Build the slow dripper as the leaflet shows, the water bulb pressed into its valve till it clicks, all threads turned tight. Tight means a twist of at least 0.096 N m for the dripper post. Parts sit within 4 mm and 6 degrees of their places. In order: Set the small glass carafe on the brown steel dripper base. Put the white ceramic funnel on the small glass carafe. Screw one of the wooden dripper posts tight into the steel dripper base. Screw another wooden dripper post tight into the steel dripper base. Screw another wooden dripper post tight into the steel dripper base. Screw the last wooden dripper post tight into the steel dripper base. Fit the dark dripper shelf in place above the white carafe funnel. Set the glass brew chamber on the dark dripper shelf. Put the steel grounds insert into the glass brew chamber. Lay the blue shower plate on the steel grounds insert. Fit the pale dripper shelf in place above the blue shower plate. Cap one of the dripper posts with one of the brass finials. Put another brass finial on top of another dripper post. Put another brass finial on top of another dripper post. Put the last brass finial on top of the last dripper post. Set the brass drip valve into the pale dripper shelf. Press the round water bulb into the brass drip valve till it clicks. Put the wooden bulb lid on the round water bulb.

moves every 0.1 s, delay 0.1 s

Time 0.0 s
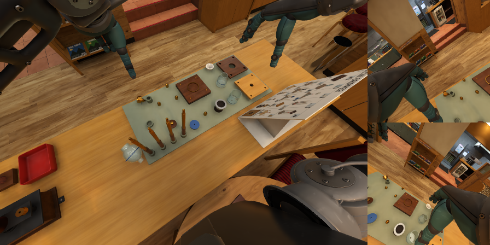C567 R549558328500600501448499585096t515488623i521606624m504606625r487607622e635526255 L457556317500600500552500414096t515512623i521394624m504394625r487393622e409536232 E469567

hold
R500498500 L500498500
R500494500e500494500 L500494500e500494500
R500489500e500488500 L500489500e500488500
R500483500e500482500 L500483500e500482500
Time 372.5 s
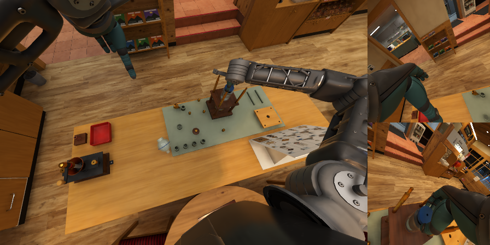C567 R565637360506600496553500584042t515517624i524574625m507574625r490542556e627572297 L462559320500600500551500414096t515512623i521394624m504394625r487393622e412539236 E469567

R500506499
R500506500
R500506500
R500505500
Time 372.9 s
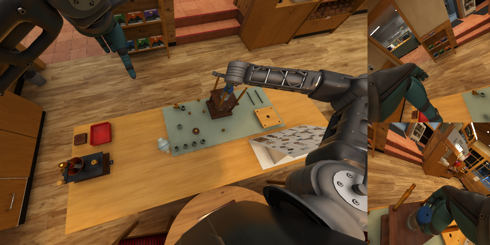C567 R565639360506600495554501584042t515517624i524574625m507574625r490542556e627572298 L462559320500600500551500414096t515512623i521394624m504394625r487393622e412539236 E469567

R500504500
R500500499
hold
hold
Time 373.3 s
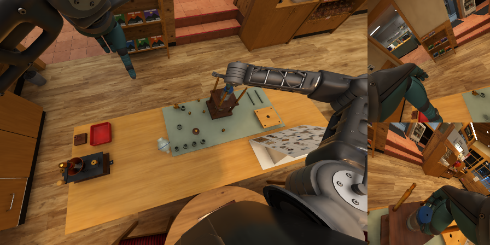C567 R565640360507600496553500585042t515517624i524574625m507574625r490542556e627572298 L462559320500600500551500414096t515512623i521394624m504394625r487393622e412539236 E469567

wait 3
Rt501507499i499496499m500497499
Rt500501500i500499500m500499500
Rt500498500i500502500m500502500
R500498500t500496500i500505500m500505500
R500487500t500491500i500512500m500513500r500499502
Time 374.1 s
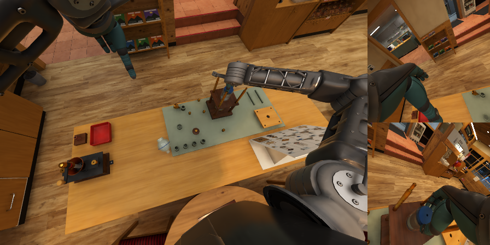C567 R565640360506600495553500585045t515515624i524575625m507575625r490542556e627572298 L462559320500600500551500414096t515512623i521394624m504394625r487393622e412539236 E469567

R502475499t500490500i500512500m500513500r500499505
R507467496500502500500t500494500i500507500m500508500r500499505
R514467492500503500500r500499506
R523479487500505500500r500499505
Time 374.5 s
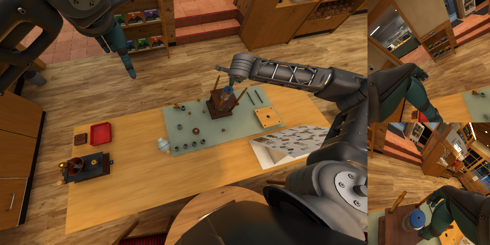C567 R567629359506600496555500584067t515506624i524587625m507588625r490541561e629571296 L462559320500600500551500414096t515512623i521394624m504394625r487393622e413539236 E469567

R532494482500507500500t500501500i499500500r500499504
R538508478499509500500
R541518476499509500500r500500501
R541523477500509500500
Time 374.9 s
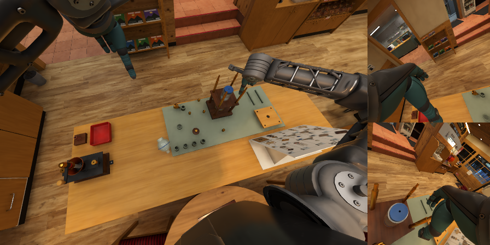C567 R580628351505600495563501577066t515506624i523587625m507588625r490540565e637568286 L462559320500600500550500414096t515512623i521394624m504394625r487393622e412539236 E469567

R542524477500509500500
R543524481500510500500e515495469
R545525484500510500500
R545525488500509500500
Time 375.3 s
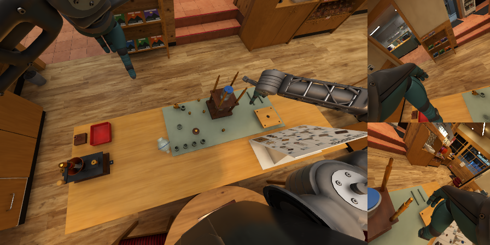C567 R598638341504600494574501568066t515506624i523587625m507588625r490540566e644565272 L462559320500600500551500414096t515512623i521394624m504394625r487393622e412539236 E469567

R546525490499509499500
R547524494500510499500
R547525498500510500500
R547525502500510500500
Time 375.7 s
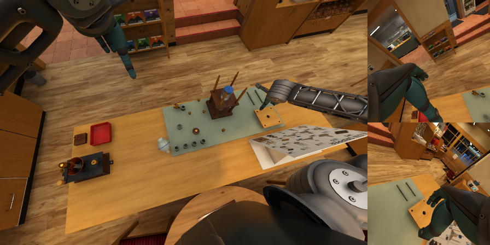C567 R618649338504600493582501557066t515506624i523587625m507588625r490540566e647562263 L462559320500600500551500414096t515512623i521394624m504394625r487393622e412539236 E469567

R547524505500509500500e501503497
R547523507500509500500
R547524508500509500500
R545526509501509499500
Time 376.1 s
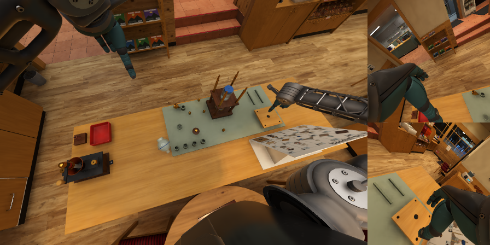C567 R638659340502600492589502545066t515506624i523587625m507588625r490540566e647562261 L462558320500600500551500414096t515512623i521394624m504394625r487393622e413539236 E469567

R542529508501510499500
R533536506500510500500
R524541505500510500500
R513538503500508499500
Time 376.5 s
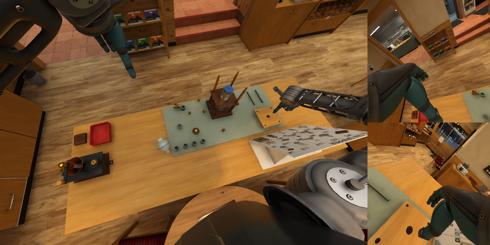C567 R654673343501600492595502531066t515506624i523587625m507588625r490540566e645565269 L462558320500600500551500414096t515512623i521394624m504394625r487393622e413539236 E469567

R505529501501506499500
R501516500
hold
hold
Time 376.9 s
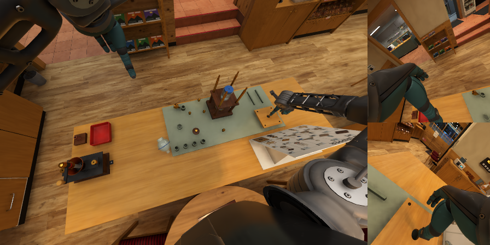C567 R657683343501600493597501524066t515506624i523587625m507588625r490540566e641569278 L462558320500600500551500414096t515512623i521394624m504394625r487393622e413539236 E469567

hold
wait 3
R500501500
R499503500
R499505500
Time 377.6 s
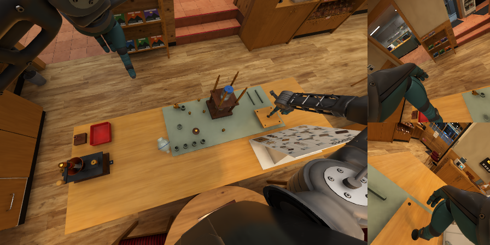C567 R657683343501600493597501524066t515506624i523587625m507588625r490540566e641569278 L462558320500600500551500414096t515512623i521394624m504394625r487393622e413539236 E469567

R499506501
R500506500
R500505500
R500505500
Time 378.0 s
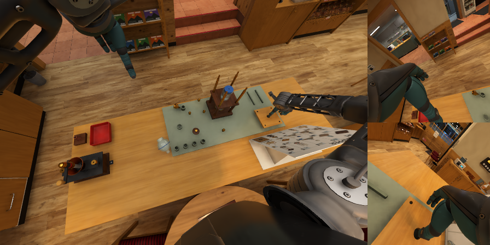C567 R656686343501600493597501524066t515506624i523587625m507588625r490540566e640570280 L462558320500600500551500414096t515512623i521394624m504394625r487393622e413539236 E469567

R500506501
R500506500
R500505499
R500505499
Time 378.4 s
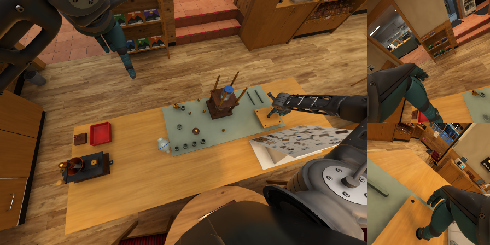C567 R656688343501600493597501524066t515506624i523587625m507588625r490540566e639571282 L462558320500600500551500414096t515512623i521394624m504394625r487393622e413539236 E469567

R500506500
R500506501
R500505501
R500504500
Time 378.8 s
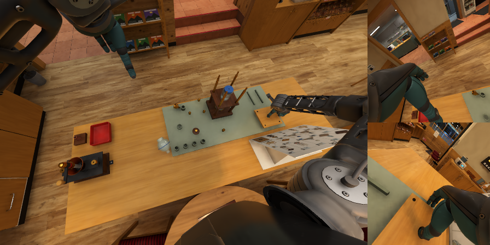C567 R656690344501600493597501524066t515506624i523587625m507588625r490540566e638572283 L462558320500600500551500414096t515512623i521394624m504394625r487393622e413539236 E469567

hold
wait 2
Rt500505500i500495500m500495500
hold
Rt500505500i500495500m500495500
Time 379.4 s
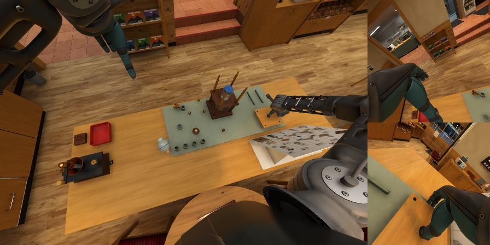C567 R656691343501600493597501524064t515507624i523586625m507587625r490540566e637573284 L462558320500600500551500414096t515512623i521394624m504394625r487393622e413539236 E469567

Rt500504500i500495500m500495500
Rt500499500i501500500m500495500
Rt500505500i500498500m500498500
Rt501515499i499494500m500495499r500501498
Rt501524497i499489499m499491498r500500497
Rt501524496i499489499m499490497r500500497
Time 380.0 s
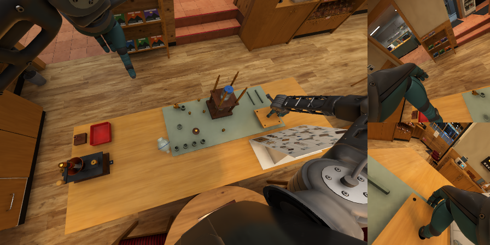C567 R656691343501600493597501524055t515511625i524581625m507581626r490540565e638573284 L462558320500600500551500414096t515512623i521394624m504394625r487393622e413539236 E469567

Rt501524496i499487498m500488497r500500497
R499492500500499500500r500500497
R497480501499498500500r500500497
R490467503499494500500t502524496r500500497
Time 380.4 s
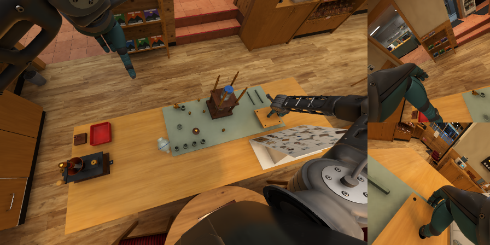C567 R656690343501600493597501525054t515512624i523581625m507581625r490540561e638572283 L462558320500600500551500414096t515512623i521394624m504394625r487393622e413539236 E469567

R480458506500488501500
R473455507500484501500r500501498e515487469
R470454508500483500500e512489472
R469453508500482500500e510492474
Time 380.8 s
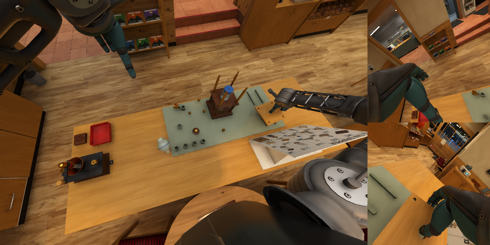C567 R649674345502600493592501539054t515512624i523581625m507581625r490541558e644566273 L462558320500600500551500414096t515512623i521394624m504394625r487393622e413539236 E469567

R470453509500482500500r500501499
R470455508500482501500
R470454508500482501500
R470454508500482500500m499488498r499501499
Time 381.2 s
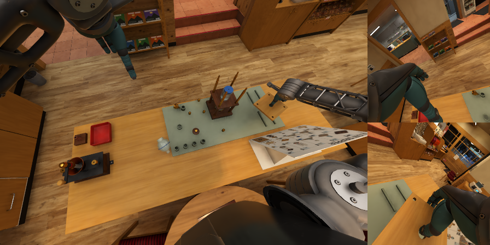C567 R636655349505600494578500562054t515512624i523581625m507581625r490542557e647563263 L462559320500600500551500414096t515512623i521394624m504394625r487393622e412539236 E469567

R470454508500482500500
R469454508499482501500
R468455509499482501500e501500495
R465457510500482500500e500503501
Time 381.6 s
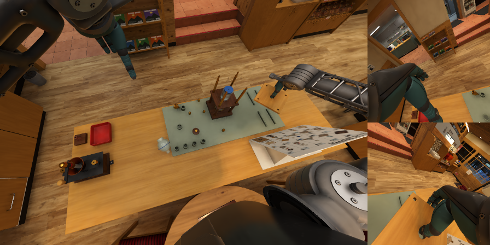C567 R623635352506600496559500581054t515512625i523581625m506581625r489543556e648561258 L462559320500600500551500414096t515512623i521394624m504394625r487393622e412539236 E469567

R462460510500481500500e499504506
R459463511500481501500
R457468512500481501500
R454472513500481500500
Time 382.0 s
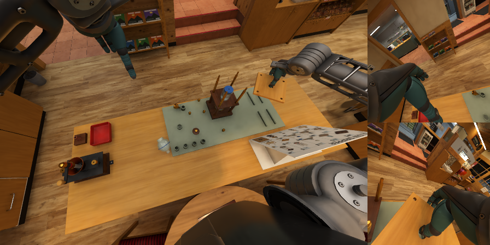C567 R608617357507600498534500594054t515512625i523581625m506581625r489543556e648562260 L462559320500600500551500414096t515512623i521394624m504394625r487393622e413539236 E469567

R451477513500481500500
R449481514499482500500
R448484514499482500500t500524496i500488499
R449490514500483501500
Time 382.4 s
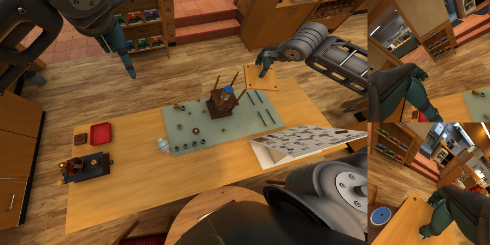C567 R587607362508600500507500600054t515512625i523581625m506581625r489543556e644563272 L462559320500600500551500414096t515512623i521394624m504394625r487393622e413539236 E469567

R452498513500484501500
R460512510500486500500
R470527508500489500500
R482535505500493501500
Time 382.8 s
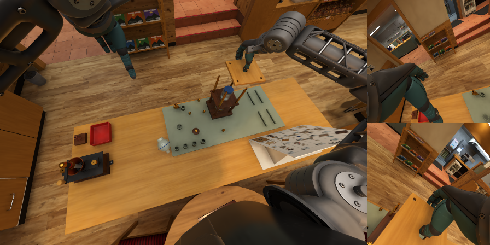C567 R567606368508600501484500599054t514512624i524581625m506581625r489543556e637566285 L462559320500600500551500414096t515512623i521394624m504394625r487393622e413539236 E469567

R492534502
R498523500
R500511500
hold
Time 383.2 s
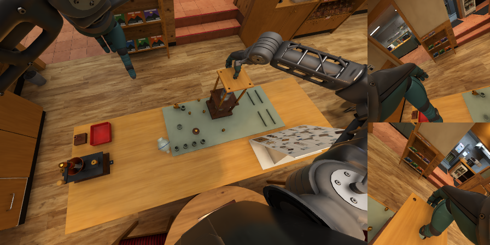C567 R562619370507600502478500597054t514512624i524581625m506581625r489543556e635567288 L462559320500600500551500414096t515512623i521394624m504394625r487393622e413539236 E469567

hold
hold
Rt502524496
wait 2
R500501500
R500503500500500499500
R500505500501501499500
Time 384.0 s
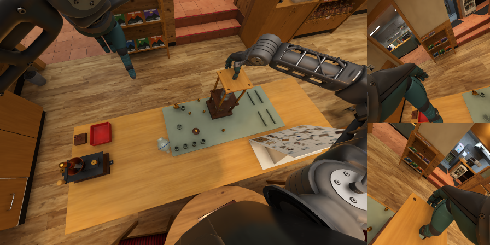C567 R562620370507600502478500598054t514512624i524581625m506581625r489543556e635567288 L462559320500600500551500414096t515512623i521394624m504394625r487393622e413539236 E469567

R500505501
R500505501
R500505501
R500505500
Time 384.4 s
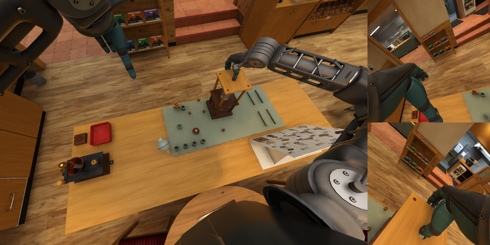C567 R562622370508600503479499598054t514512624i524581625m506581625r489543556e635568288 L462559320500600500551500414096t515512623i521394624m504394625r487393622e413539236 E469567

R500505499
R500505500
R500505500
R500505500
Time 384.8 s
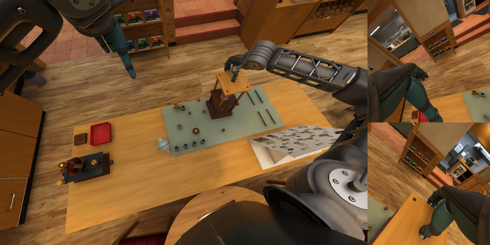C567 R562625370508600503479499598054t514512624i524581625m506581625r489543556e635568288 L462559320500600500551500414096t515512623i521394624m504394625r487393622e413539236 E469567

R500505500t503524496i498487499
R500505500
R499505500
R499505500
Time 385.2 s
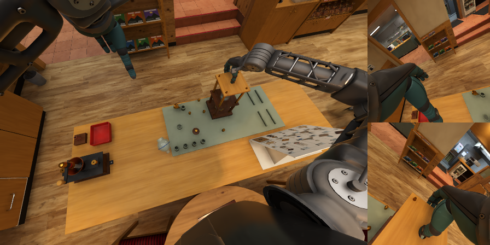C567 R562627370508600503479499598054t515512625i523581626m506581625r489543556e635568288 L462559320500600500551500414096t515512623i521394624m504394625r487393622e413539236 E469567

R500505500
R500504500
hold
hold
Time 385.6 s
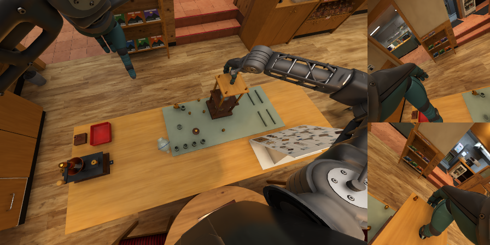C567 R562629370508600503479499598054t515512624i523581626m506581625r489543556e635569288 L462559320500600500551500414096t515512623i521394624m504394625r487393622e412539236 E469567

R500500500
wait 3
R500500499
hold
Rt501514499i500493500m500493499
Rt500501500i500499500m500499500
Rt500498500i500502500m500502500
Rt500496500i500504500m500504500
R500495500
R499482500
R496468502500498501500r500498504
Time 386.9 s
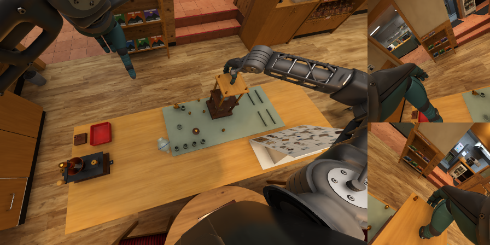C567 R562628370508600503479499598061t515508625i523585626m506585626r489543556e635568288 L462559320500600500551500414096t515512623i521394624m504394625r487393622e413539236 E469567

R489458505499494503500r500499505
R483453508498490504500t500501500r500500506
R480451509498489504500t500501500r501499506
R481456508498490504500
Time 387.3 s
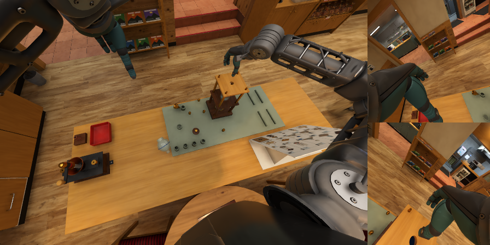C567 R558612372504600502471499596063t515508625i523585626m506585626r489542561e634568290 L462559320500600500551500414096t515512623i521394624m504394625r487393622e412539236 E469567

R484466507499491503500r500499503
R490478505499494502500
R496489502r500500501
hold
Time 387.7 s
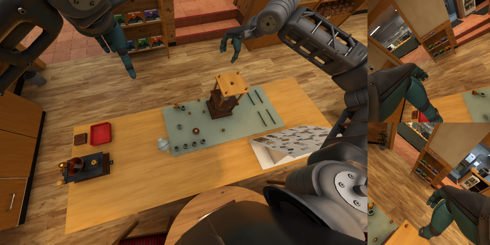C567 R551597374500600500459499591062t515508625i523585626m506585626r490541565e629567295 L462559320500600500551500414096t515512623i521394624m504394625r487393622e413539236 E469567

hold
R500501500
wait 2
R500501500
hold
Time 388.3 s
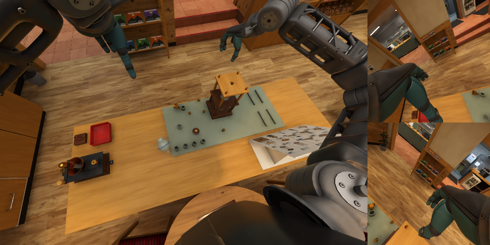C567 R551596374500600500459500591062t515508625i523585626m506585626r490541566e629567295 L462559320500600500551500414096t515512623i521394624m504394625r487393622e412539236 E469567

hold
hold
B500500498
B500500492
B500500483
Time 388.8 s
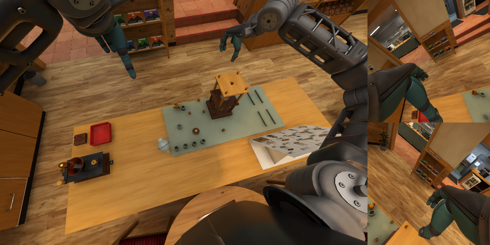C567 R551596374500600500459500591062t515508625i523585626m506585626r490541566e629567295 L462559320500600500550500414096t515512623i521394624m504394625r487393622e413539236 E469567

B500500473
B500499463
B500499454
B500499446
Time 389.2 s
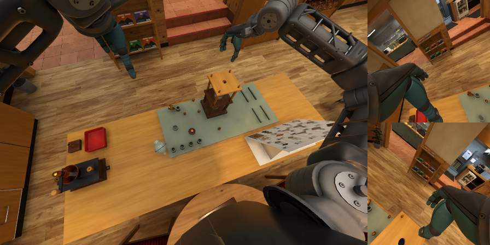C567 R554596377500600500459500591062t515508625i523585626m506585626r490541566e632567297 L464558323500600500550500414096t515512623i521394624m504394625r487393622e415538239 E469567

B500499439
B500499432
B500499427
B500499423
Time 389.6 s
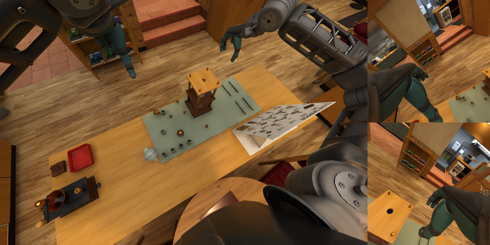C567 R555594372499600500461499592062t515508625i523585626m506585626r490541566e632565291 L465557319500600500549500413096t515512623i521394624m504394625r487393622e414537236 E469567

B500499420
B500499417
B500499417
B500499418
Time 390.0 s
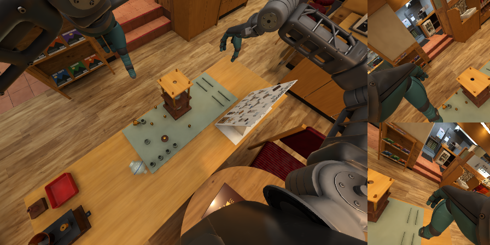C567 R554595376499600500461499592062t515508625i523585626m506585626r490541566e631566295 L463557323500600500549500413096t515512623i521394624m504394625r487393622e413538241 E469567

B500499419
B500499422
B500499426
B501499432
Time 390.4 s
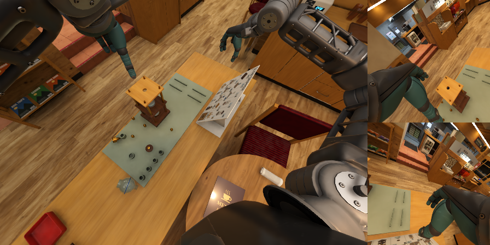C567 R556595373499600500461499592062t515508625i523585626m506585626r490541566e632566292 L465558321500600500548500413096t515512623i521394624m504394625r487393622e414538239 E469567

B501499438
B500499445
R500500500500500500500 B500500453
B500500462
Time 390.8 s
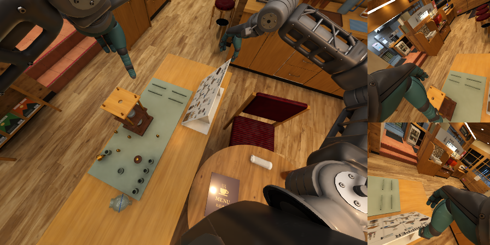C566 R554594376499600500460499591062t515508625i523585626m506585626r490541566e632565297 L464557322500600500550500413096t515512623i521394624m504394625r487393622e415537239 E469567

B500500471
B500500480
B500500490
hold
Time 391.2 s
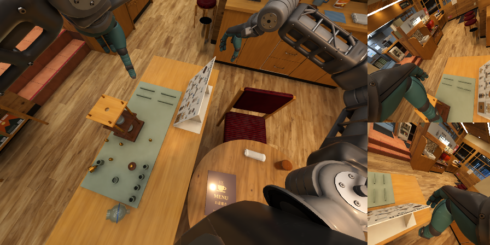C567 R554594378499600500458499591062t515508625i523585626m506585626r490541566e633565300 L465556323500600500551500414096t515512623i521394624m504394625r487393622e417536239 E469567

R500500500
hold
hold
E504499
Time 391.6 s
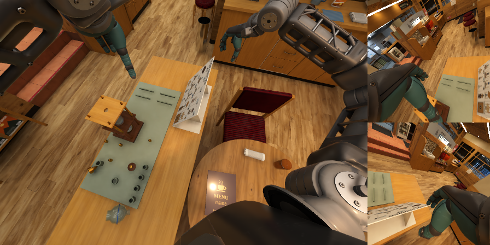C567 R553594379499600500458499591062t515508625i523585626m506585626r490541566e632565300 L464556323500600500552500414096t515512623i521394624m504394625r487393622e416537239 E469567

E523492
E554481
E588469
E613460
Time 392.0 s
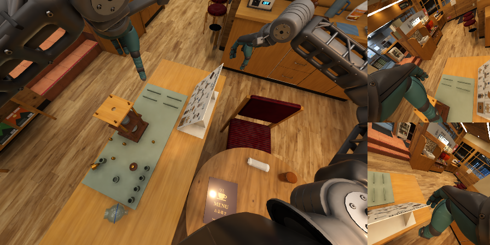C566 R564594374499600500465499594062t515508625i523585626m506585626r490541566e637565289 L471557325500600500545500410096t515512623i521394624m504394625r487393622e417537245 E476565

E623456
E615459
E591468
E556480
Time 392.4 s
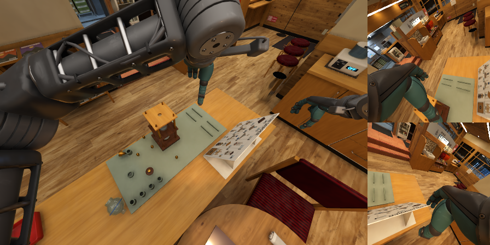C556 R619602329500600501512499599062t515508625i523585626m506585626r490541566e645574220 L515565328500600500499500400096t515512623i521394624m504394625r487393622e429545282 E504555

hold
hold
hold
hold
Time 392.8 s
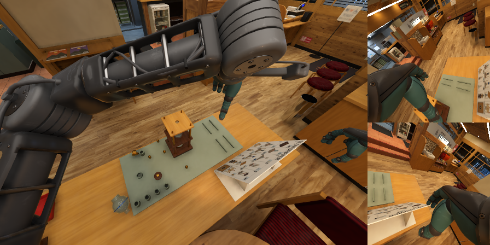C552 R633601298500600501532499595062t515508625i523585626m506585626r490541566e637572186 L530564318500600500479500402096t515512623i521394624m504394625r487393622e438544290 E512552

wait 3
Lr500502501
Li501500500m501500500r500525500
Li502500500m502500500r501555484
Li502500500r502559458
Lr502537446
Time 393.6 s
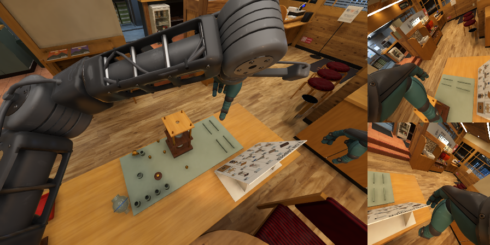C552 R633601297500600501532499595062t515508625i523585626m506585626r490541566e637572186 L531564318500600500478500402096t515512623i522395624m505394625r488437614e438544290 E513552

Lr501510465
Lr501501485
Lr501500496
L498502500t500494501i501510501m500507500
